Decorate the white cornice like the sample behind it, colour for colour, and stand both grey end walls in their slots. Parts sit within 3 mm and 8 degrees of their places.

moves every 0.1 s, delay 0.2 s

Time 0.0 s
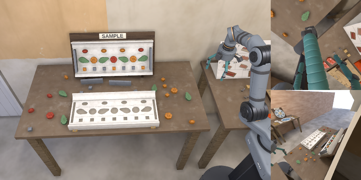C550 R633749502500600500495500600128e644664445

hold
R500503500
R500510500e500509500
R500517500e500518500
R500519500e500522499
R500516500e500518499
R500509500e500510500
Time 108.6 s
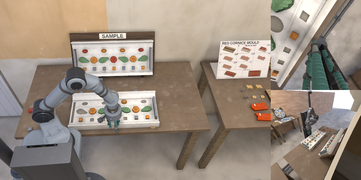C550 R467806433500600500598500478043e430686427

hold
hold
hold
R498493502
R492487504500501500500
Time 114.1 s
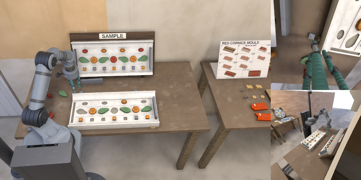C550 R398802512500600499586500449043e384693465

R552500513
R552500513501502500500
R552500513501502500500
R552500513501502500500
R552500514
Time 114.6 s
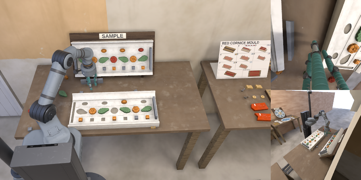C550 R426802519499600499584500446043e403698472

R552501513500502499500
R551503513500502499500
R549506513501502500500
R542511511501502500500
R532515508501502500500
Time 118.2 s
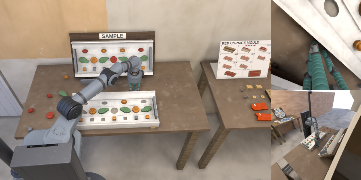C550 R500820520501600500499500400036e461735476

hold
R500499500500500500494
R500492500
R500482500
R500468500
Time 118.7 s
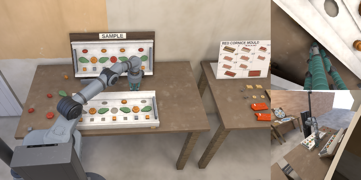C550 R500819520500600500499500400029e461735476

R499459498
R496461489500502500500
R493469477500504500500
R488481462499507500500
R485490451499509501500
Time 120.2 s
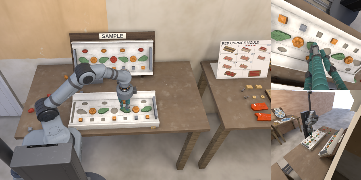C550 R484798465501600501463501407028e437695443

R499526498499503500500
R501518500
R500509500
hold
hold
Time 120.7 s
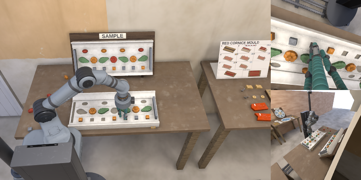C550 R482809457500600500454500411028e438699440

hold
R500501500
R500503500500501501500
R501505500
R501506500
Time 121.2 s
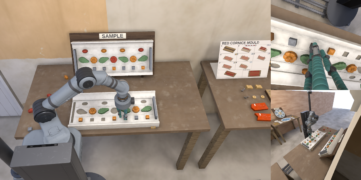C550 R482810457501600500454500411028e438699440

R500505500
R500504500
R500504500
R500504500
R500503500
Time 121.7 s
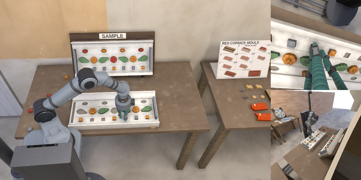C550 R482812457500600500454500411028e439701440

hold
hold
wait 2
R499501500
hold
hold
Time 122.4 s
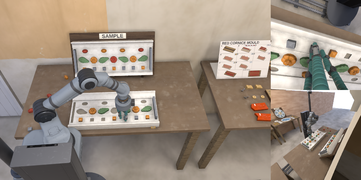C550 R482813457500600500454500411028e440702441

R499501500500500500510
R499501500500500500508
hold
R501500500
hold
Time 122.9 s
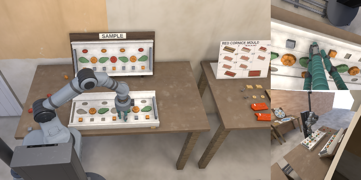C550 R482814457500600500454500411035e439701441

hold
R501495500500500500505
R501487500
R499479501500499500500
R496473503500497500500
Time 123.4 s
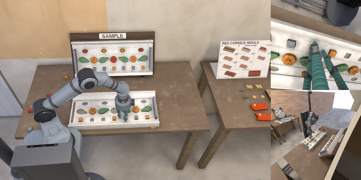C550 R482812457500600500454500411040e439701440

R485477510500494500500
R470487521500491500500
R459495529499490500500
R455499532499490500500
R455500533500490501500
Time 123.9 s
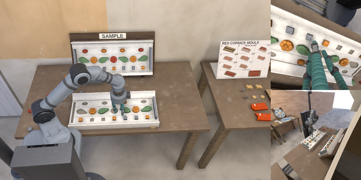C550 R473802463500600501463501407042e431693441

R456500532500490501500
R456500532500490500500
R455500532500490500500
R455500532500490501500
R456500532500490501500
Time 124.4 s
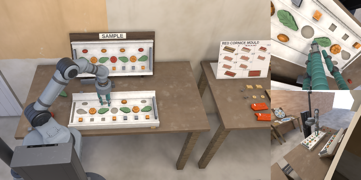C550 R449802481501600500481500402042e416691449

R456500532501490500500
R455500532501490500500
R455500531500490501500
R455500532500490501500
R456501532501490501500e476509514
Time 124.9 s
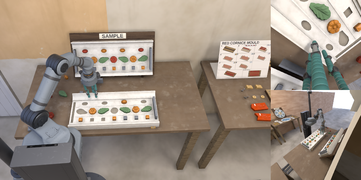C550 R424802499501600500500500400042e401692457

R456501531501490500500e475511514
R463505526501491500500e480513514
R475513519501493501500
R487518511501495501500
R496517504
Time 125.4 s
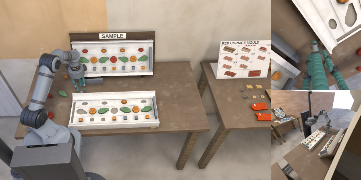C550 R402803514501600499518499402042e388698466

R500512500
R501506499
R500501500
hold
hold
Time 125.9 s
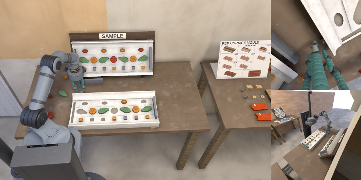C550 R400810516500600500521500402042e387703469

R500505501500501500500
R500511501
R500516501
R500517500
R500515500
R500511500
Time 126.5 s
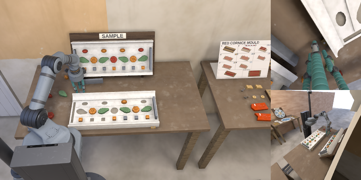C550 R400814516500600500520500402042e388705470

R500507500
R500504500
hold
hold
R500500500500500500478
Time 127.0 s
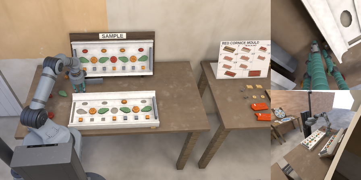C550 R400820516500600500520500402042e388709472

hold
hold
hold
hold
hold
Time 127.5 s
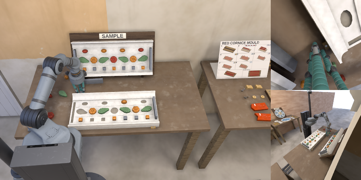C550 R400820516500600500520500402029e388709472

hold
hold
R500498500
R500491500500500500490
R500482499
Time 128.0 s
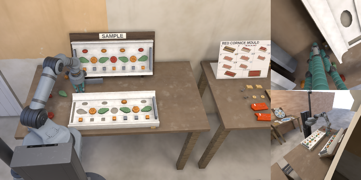C550 R400820516500600500520500402027e388709472

R500469499
R502460499
R507462491
R514470481
R523480469499499500500
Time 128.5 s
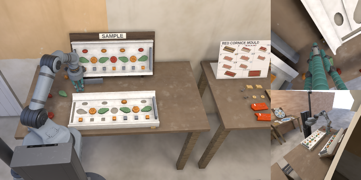C550 R401807516500600501521501402027e387700468

R530490460499498500500
R533497456499498500500
R534500456499498500500
R534500456499498500500e515492476
R534500456499498500500
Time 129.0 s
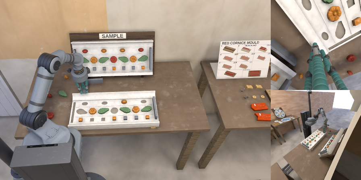C550 R413797499500600501523501403027e393689455

R533500455499498499500
R534500456499498499500
R534501456498498500500
R534501457499498500500
R532503459499498499500
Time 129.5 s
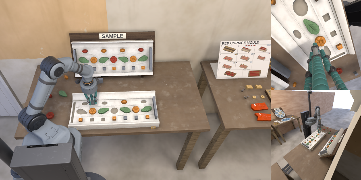C550 R431797475500600501527501404027e402684442

R528507463499498499500
R517518476
R507526491499499500500
R502525499
R500518501
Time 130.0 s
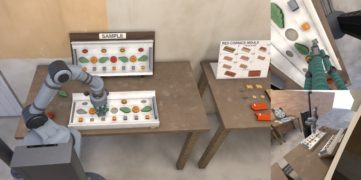C550 R446801455500600500530501405027e413683434

R499509500
hold
hold
hold
R500501501500499500500
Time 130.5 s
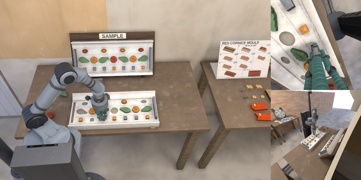C550 R446809455500600500530500405027e416688436

R500503501500498500500
R500505500500498501500
R500505500
R500505500
R500504500
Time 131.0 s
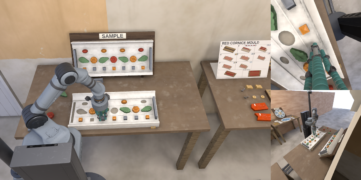C550 R446811455499600500533500405027e417689437

R500504500
R500504500
R500504500
hold
hold
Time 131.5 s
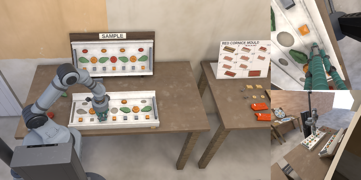C550 R446813455499600500533500405027e418690438

R500500500500500500510
R500500500500499500508
hold
hold
R500498500
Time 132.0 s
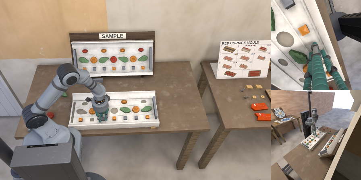C550 R446814455499600500533500406035e419691438

R500492500500501500500
R498486500
R487484501500501500500
R474485503500501500529
R462491505500502500500e470489494
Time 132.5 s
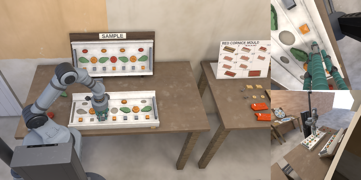C550 R446809455499600500532500405035e417689437

R453497506500502500500e468493496
R449499506500502500500e468494498
R449500506500502500500e468494498
R449500506500503501500
R448500506500503501500
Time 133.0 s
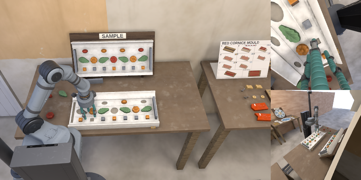C550 R423806458500600500529500404061e401683435

R448500507500502500500
R449500506500502500500
R449500506500503501500
R449500506500503501500
R449500506500502501500
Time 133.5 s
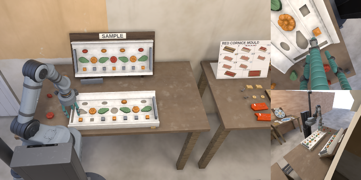C550 R395806461501600500525500403064e384681434

R449500506500502501500
R449501507500503501500
R451501506500503501500e471507495
R458503505501502501500e476508495
R467505504501502501500
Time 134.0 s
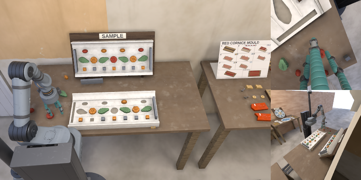C550 R367806465500600499520499402064e367682434

R480508504
R491510502500502501500
R497507501
hold
hold
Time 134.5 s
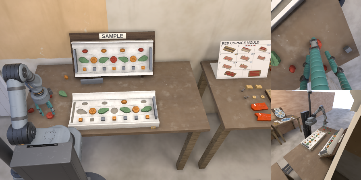C550 R354810467500600500516500401064e358686435

hold
hold
hold
R500505499500499499500
R500510499
R499515500500499500500
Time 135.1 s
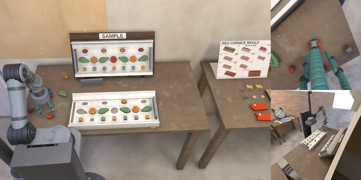C550 R354810467500600500516500401064e358686435

R500517501
R500515500
R500511500
R500507500
R500504500
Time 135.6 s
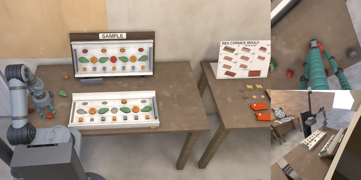C550 R354818466500600500517500402064e357691439

hold
hold
R500500500500500500478
hold
hold
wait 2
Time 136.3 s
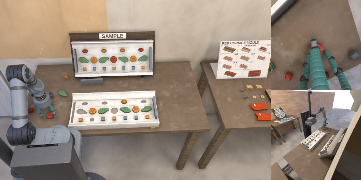C550 R354820466500600500517500402064e357693440

hold
hold
hold
hold
hold
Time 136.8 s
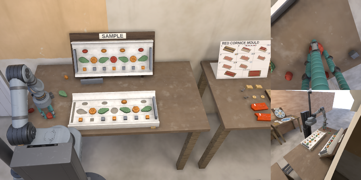C550 R354820466500600500517500402050e357693440

R500498500500500500490
R500491500
R503483500
R514474500500501500500
R526470501500502500500
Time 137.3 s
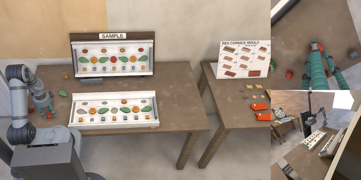C550 R354817467500600500517500402050e357692439

R540474503
R550482504499501500500
R555490504499502500500
R555495504
R555498504500502499500
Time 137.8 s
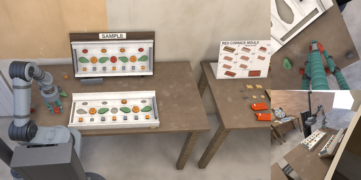C550 R373804468499600500515500401050e368682434

R556499504e531504505
R556500504500501499500
R556500504500502499500
R556500504
R556500504500502499500
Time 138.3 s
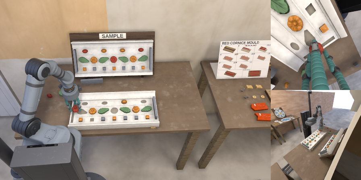C550 R404803470499600500512500401050e385682438

R555500504
R555500504500501500500
R555500504500501500500
R556500504500502499500
R555500504
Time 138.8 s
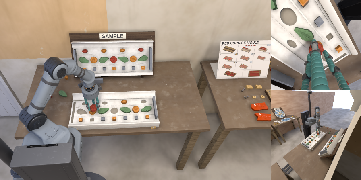C550 R434803472499600500509500400050e404685443

R553500504501502499500
R547504504
R537509503501501499500e525516504
R520513501500501499500
R506514500500501499500
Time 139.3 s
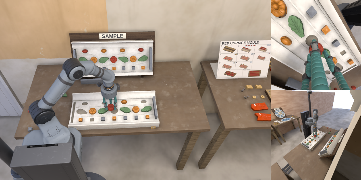C550 R462805473499600500506500400050e424691448

R500509501
hold
hold
hold
hold
R499500500
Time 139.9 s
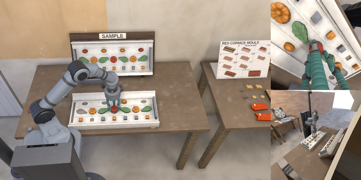C550 R465809474500600500505500400050e428696449

R499502499
R500505499500500501500
R500506500
R500505500
R500504500
R500504500
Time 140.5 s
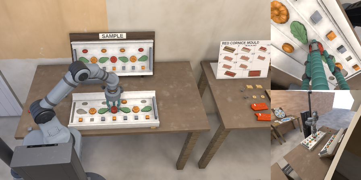C550 R465811474499600500505500400050e429697450

R500504500
R500504500
hold
hold
hold
